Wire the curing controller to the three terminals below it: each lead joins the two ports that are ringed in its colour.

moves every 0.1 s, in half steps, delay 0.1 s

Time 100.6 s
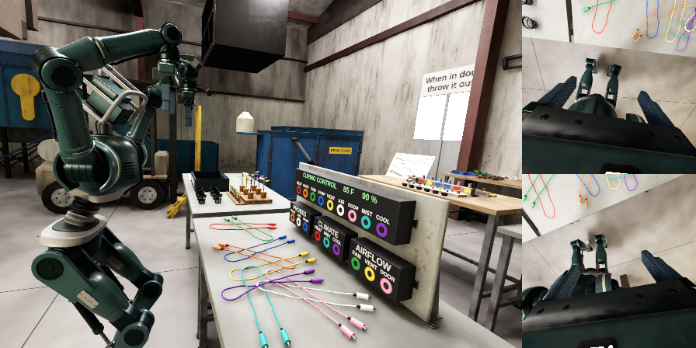C509 R429489453500600500521500402110e376469413 L425496520499600499522499402110e371464566

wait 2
R502502506504500500500
R504504512508502500500
R507508520514504500500
R511510530520506499500
R511512540524508499500
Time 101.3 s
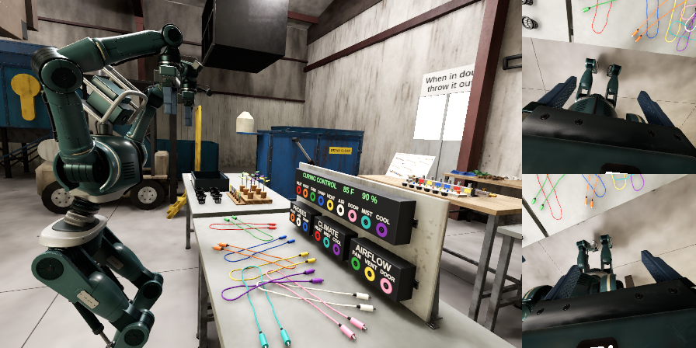C509 R431490457500600509519509402110e377470412 L425496520499600499522499402110e371464566

R511510550530510501500
R512508558536512503500
R512504564542516507500e519522475
R510496570548520511500e521526473
R508486574554524516500e519526471
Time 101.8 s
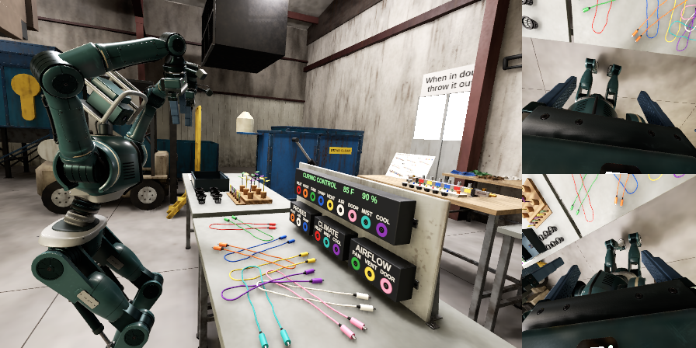C509 R434492473499591542505542409110e381474407 L425496520499600499522499402110e371464566

R506476576559526522500e517526471
R506464576563530530500e519530471
R508452570565532538500e519534469
R512438560569534548500e519538469
R517426548572534556500e517540467
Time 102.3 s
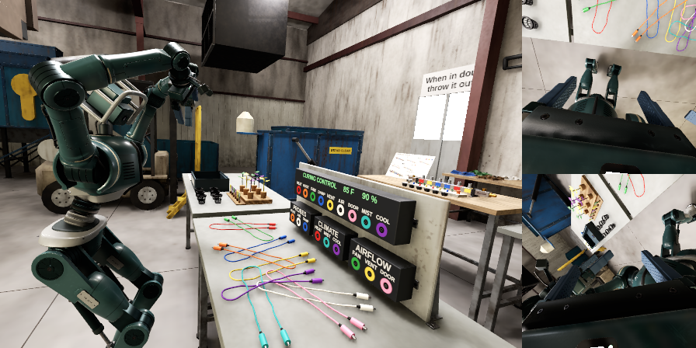C509 R435481492495553585464578449110e386482400 L425496520499600499522499402110e371464566

R525418531572534564500e517544467
R534414515572534574500e517546467
R548414495574532584500e513548468
R561422472575530590500e511550468
R571436454573526596500e509554468
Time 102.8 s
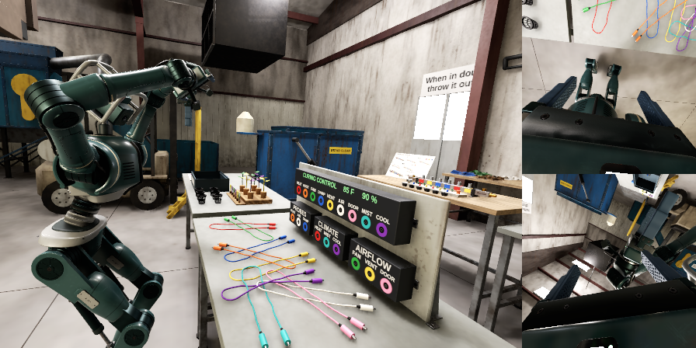C509 R446460494509491599411543512110e390493392 L425496520499600499522499402110e371464566

R582454438575522602500e507556470
R590478425575520604500e505556472
R596506417573516606500e501556472
R593536411573514608500
R589564411571514608500
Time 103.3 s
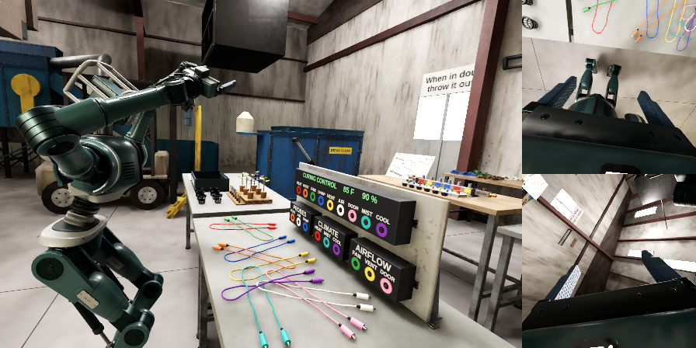C509 R469457475553461575424439523110e391508384 L425496520499600499522499402110e371464566

R578590416569514606500
R566614422567514604500
R550632431565516604500
R530646439561516602500
R509650452555518596500
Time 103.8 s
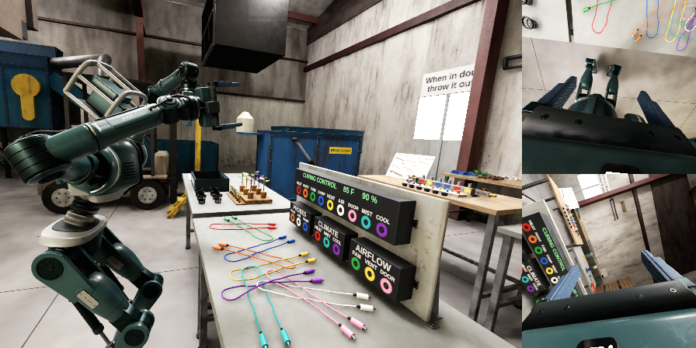C509 R484488456587495550508403475110e388521379 L425496520499600499522499402110e371464566

R491654460551518593500
R475650467545520589500
R463646471537522587500
R457638473528524581500
R453628473522526575500
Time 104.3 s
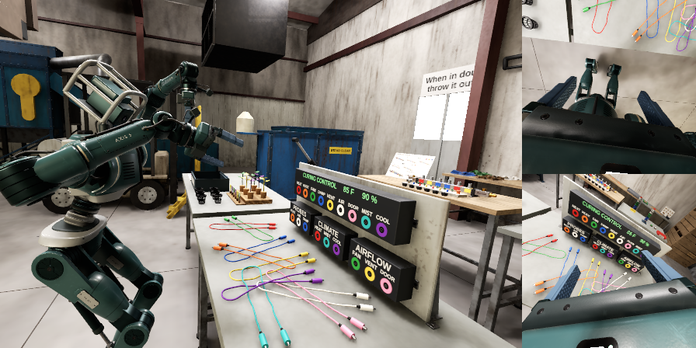C509 R477526447579547540561450438110e384531377 L425496520499600499522499402110e371464566

R453620471514530570500
R453608469508530562500
R455594469504528556500
R457580469501526550500
R461566471497524542500
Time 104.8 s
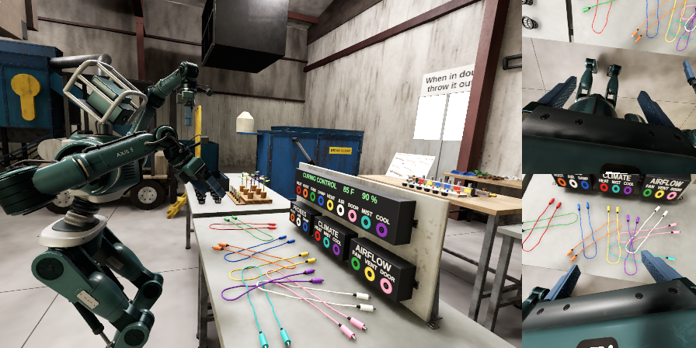C509 R465553439552581527558490419110e383535377 L425496520499600499522499402110e371464566

R463556475497522536500
R469542479497518530500
R476530485497514522500
R484520488496510514500
R492512494498504508500
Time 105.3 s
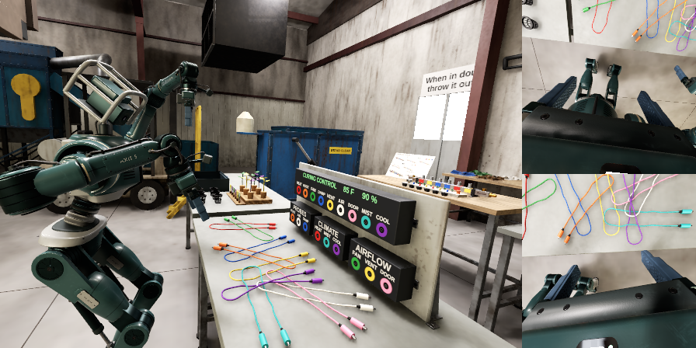C509 R457563433535592518546500411110e384535377 L425496520499600499522499402110e371464566

hold
R500500500
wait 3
L500502498
L500504496496498502500
L502506492492498502500
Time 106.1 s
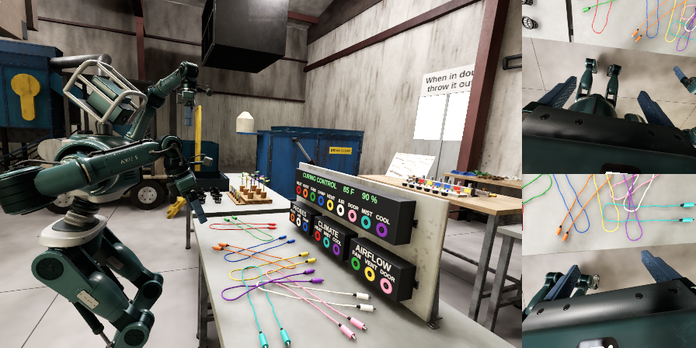C509 R457564433533593517546500411110e384534377 L425497520499600499522499402110e371464566

L502510488486496504500
L499512482482494507500e519510523
L499514478478492509500e523514529
L501514476476490511500e527518531
L499514470472488515500e527520535
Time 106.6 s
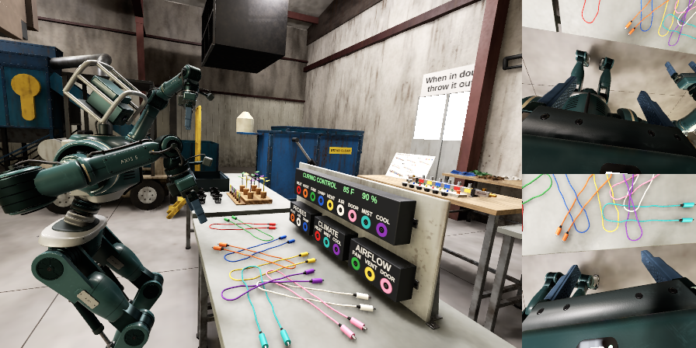C509 R457564433533593517546500411110e384534377 L425500515494599484527486405110e376467573

L495510466467484519500e529524541
L493506466465482521500e529528547
L491500466461480525500e531534551
L491492466459476529500e532540555
L489482468457474535500e532546559
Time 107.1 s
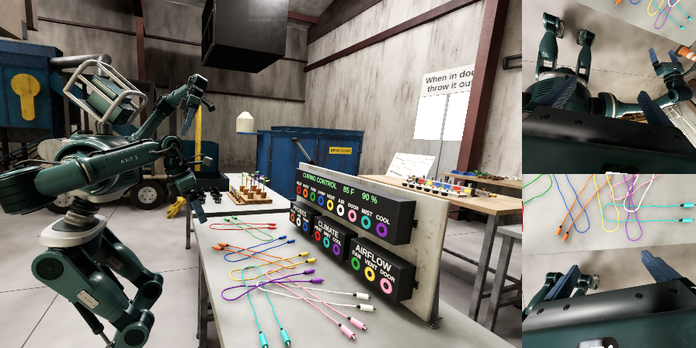C509 R457564433533593517546500411110e384534377 L424501507482586453546465419110e384475585

L489472474455472541500e532552561
L491462482453470547500e528560565
L496452492454468553500e524568567
L500442504452468559500e520574569
L507434520452468565500e514578570
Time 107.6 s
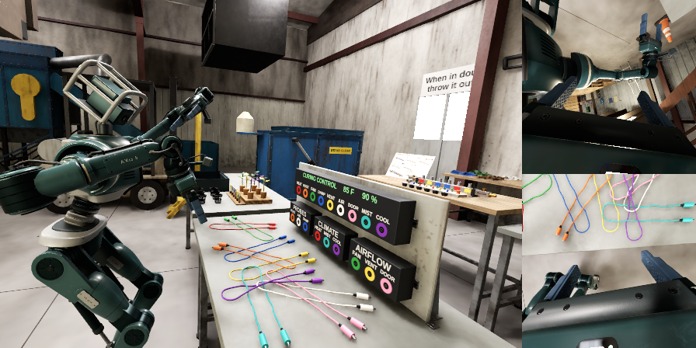C509 R457564433533593518546500411110e384534377 L422492502472549417580464452110e390491601

L513430538452468573500e506584570
L522428555452470577500e498590570
L528430571450474581500e490592566
L535434589450478585500e478592565
L541444605451480589500e466590563
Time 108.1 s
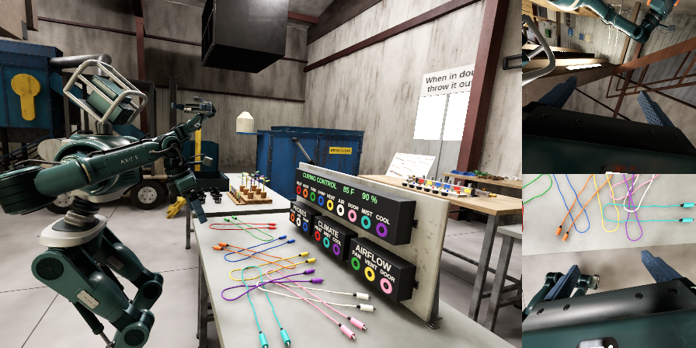C509 R457564433533593518546500411110e384534377 L427474515484490402598514483110e388514619

L543456619449484592500e456590559
L544470627449488592500e446590556
L542486633447490592500e435580550
Re500500498 L538500637445492590500e423570546
L534516633445496588500e419560538
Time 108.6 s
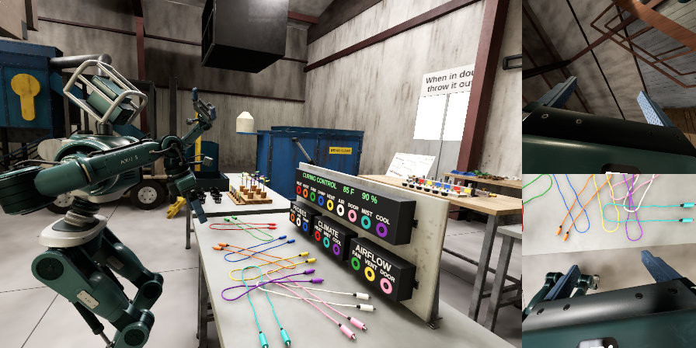C509 R457564433533593518546500411110e384535377 L438466548524448418561574471110e372535634

L528530629442496586500e409550535
L521542619442494582500e405534529
L517550606446492574500e413526521
L519552592452490561500e432522512
L522554583461484549500e448520505
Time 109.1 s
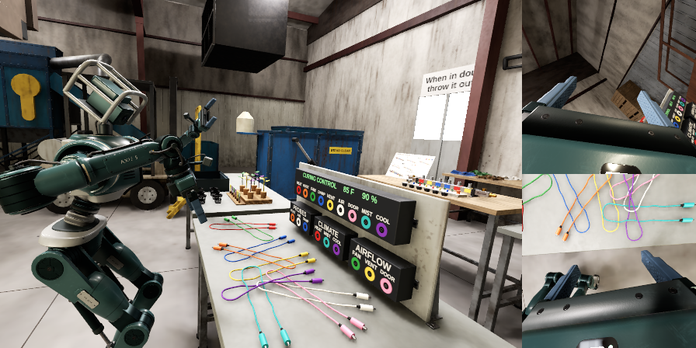C509 R457564433533593518546500411110e384534377 L443475579568448449506574433110e350544640

R500500500 L526552581469480539500e464522501
L526558577477480535500e470524499
L524564573483480535500e472524499
L518570568487482534500e474524497
L512574560489484536500e474522497
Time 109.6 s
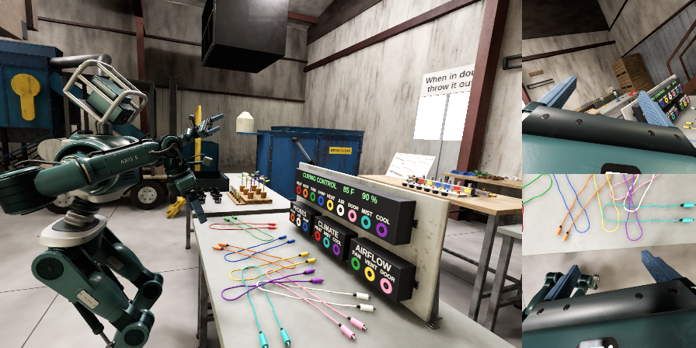C509 R457564433533593517546500411110e384534377 L449491599590466474497556417110e341550640

L506576554489486536500e474518497
L499578546491488536500e472516497
L493580538493490536500e472514497
L487578532495494536500e472510497
L481578529495496538500
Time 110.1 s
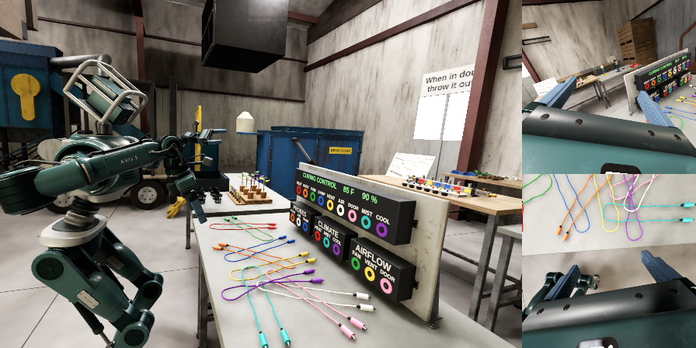C509 R457564433533593517546500411110e384535377 L449511611599496486489547412110e333554639

L477578525495496538500e472496497
L475580523491494542500e472488499
L473582523487492546500e472480503
L469582521485490548500e478474503
L465580519485486548500e482468503
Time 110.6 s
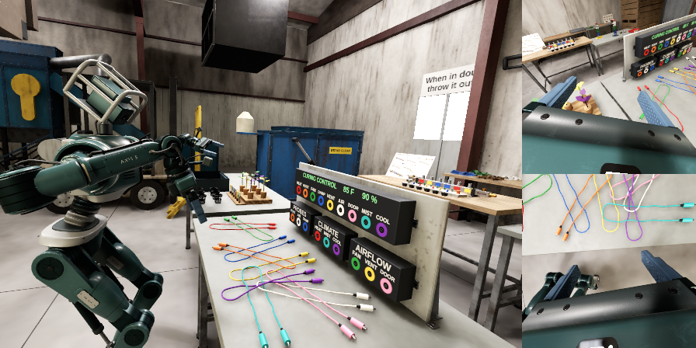C509 R457564433533593517546500411110e384534377 L442532618594532489478532408110e326551639

L462572517487484546500e482464505
L460568511489486546500e492464504
L460560509489486544500e496464504
L460550507491486540500e496468504
L460548503491486536500e502474502
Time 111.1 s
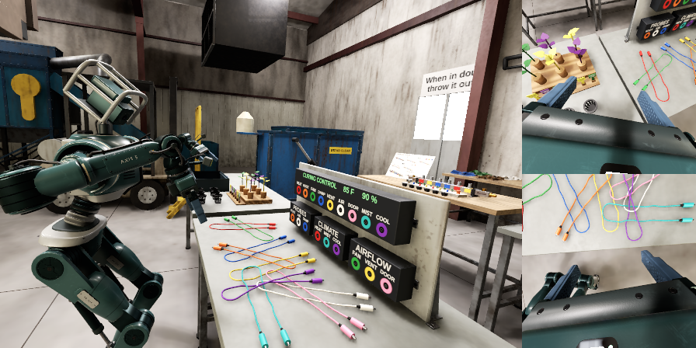C509 R457564433533593517546500411110e384534377 L432550621575566494481513403110e324543639

L462540501493488534500e500476504
L464534501495490532500e504476502
L466530499497490530500e506480504
L470522497497490524500e506484502
L472522497499492522500e504488502
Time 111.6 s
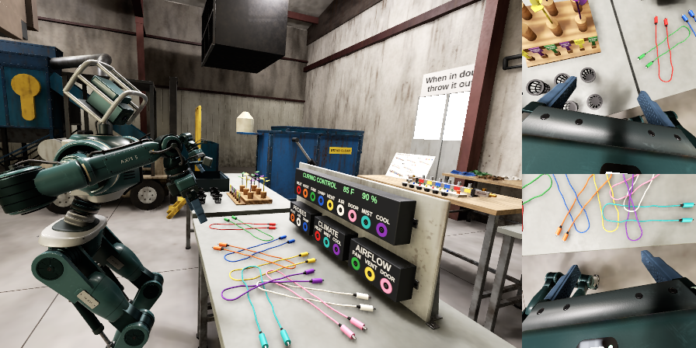C509 R457564433533593517546500411110e384534377 L423559621553584497490503401110e324538640

L476516497499494520500e506486502
L478514497499494518500e506488502
L482512499498496514500e506492500
L486508498500498510500e504494500
L490506498500498508500e502494500
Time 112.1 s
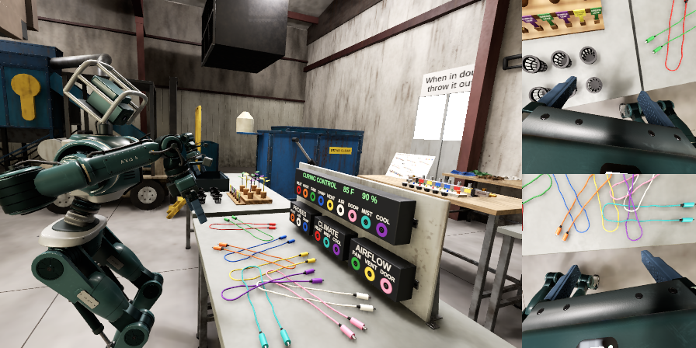C509 R457564433533593517546500411110e384534377 L417563620540592498494500400110e326535640

Le502496500
hold
hold
hold
L500500500 B502499501
B509494504
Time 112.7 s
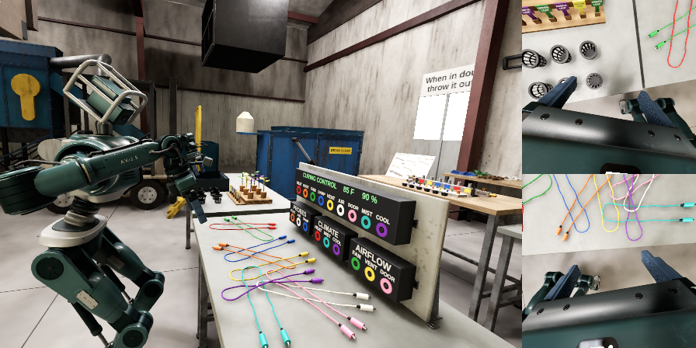C509 R457564433533593517546500411110e384534377 L416564620537593498495500400110e326535640

B521487509
B533479513
B542473517
B549469520
B553468522
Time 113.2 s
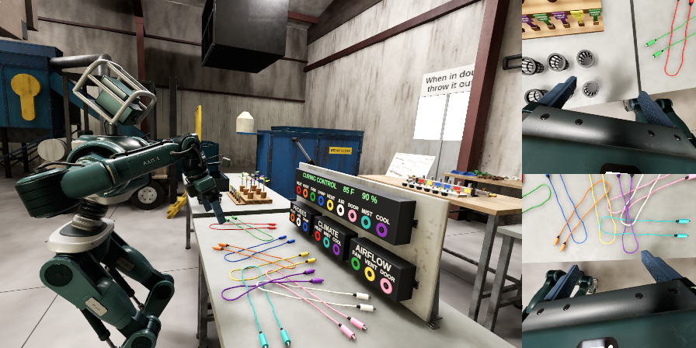C509 R476564432532593519550500413110e410534372 L428564617538593500499500400110e339535632

B554467522
B551468521
B546472519
B538477516
B529482513
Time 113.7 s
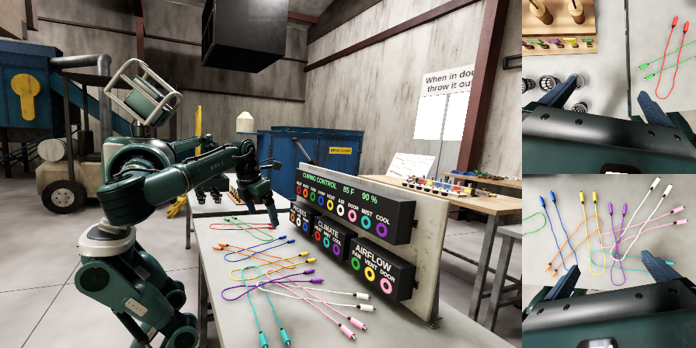C509 R511564433531593521556500417110e448534369 L449564614537593503507500400110e358535623

B517489508
hold
hold
hold
hold
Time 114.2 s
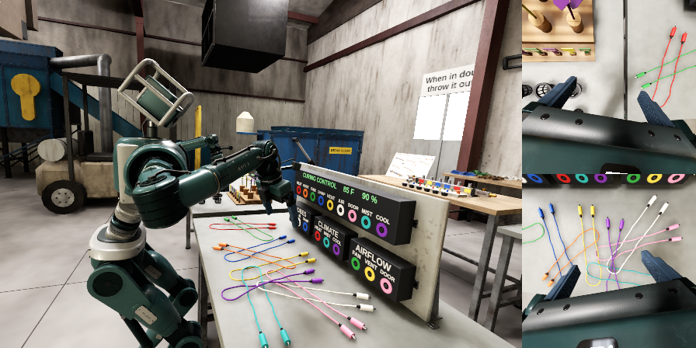C509 R519564434530593522558500418110e454534368 L453564614537593504509500400110e361535621

hold
hold
hold
E510511
E531533
E550554
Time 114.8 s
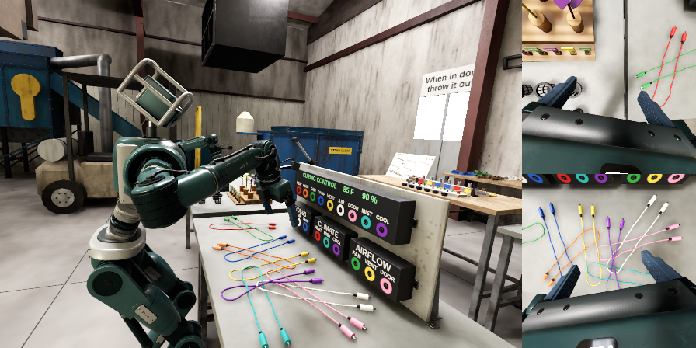C509 R519564434530593522558500418110e454534368 L453564613537593504509500400110e361535621

E554558
E539542
hold
hold
hold
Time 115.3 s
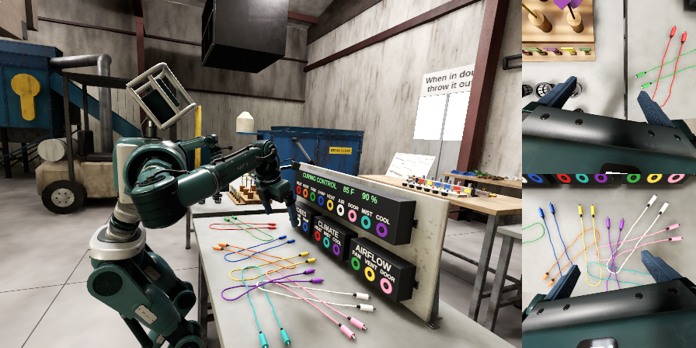C509 R519564434530593522558500418110e455534368 L453564613537593504509500400110e361535621

hold
hold
hold
R511512506501502498460
R523528514501504496460
R540548525504508495460
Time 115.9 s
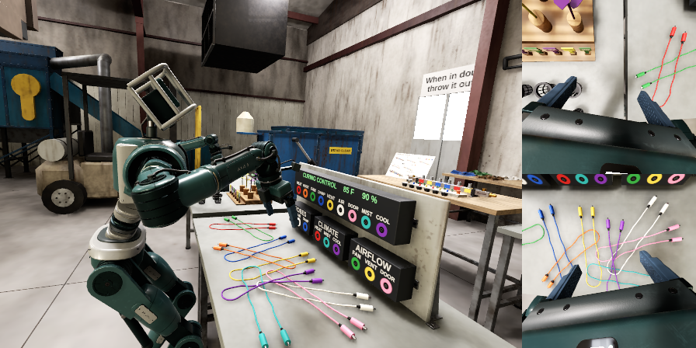C509 R521567435532592522557500418096e455533369 L453564613537593504509500400110e361535621

R552562533505510493460
R563574539505512491460
R568580541506512489460
R568582541506512489500e564454548
R566582542505510491500
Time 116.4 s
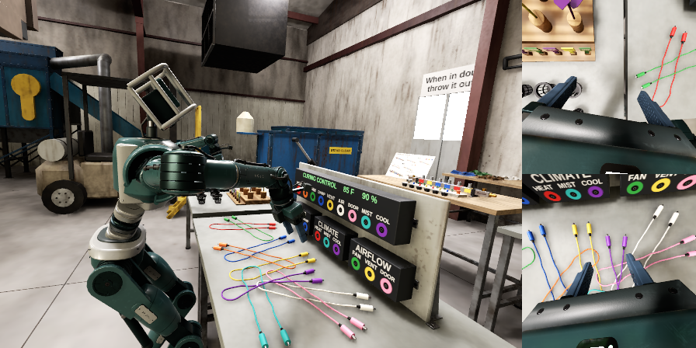C509 R537586445541589522548500412051e467519377 L453564613537593504509500400110e361535621

R558580540505508493500
R551570535504504495500e565478568
R537552526e552476563
R526532516e534478548
R513516507e518488528
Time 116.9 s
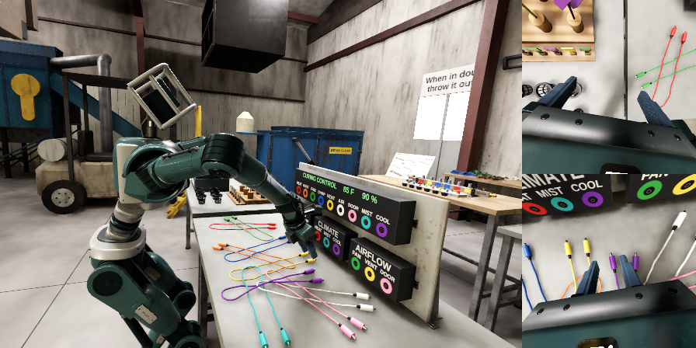C509 R548602453544587522545500411038e482513394 L453564613537593504509500400110e361535621

R504506501
hold
hold
hold
R497516503
R492532504500502500500
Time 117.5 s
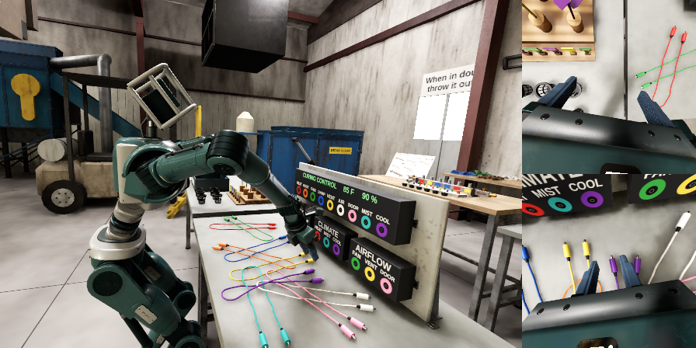C509 R549603453545587522545500411038e483513395 L453564613537593504509500400110e361535621

R492538504e512508513
R495532502e514500520
R497530501e513502517
R498526499e509508510
R498516499
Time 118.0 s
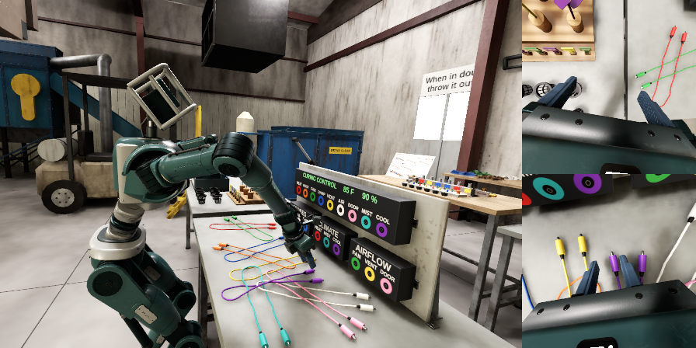C509 R547611454545587522544500410038e487514399 L453564613537593504509500400110e361535621

hold
R500500500
hold
hold
R499512491e502504501
R497524484e504502506
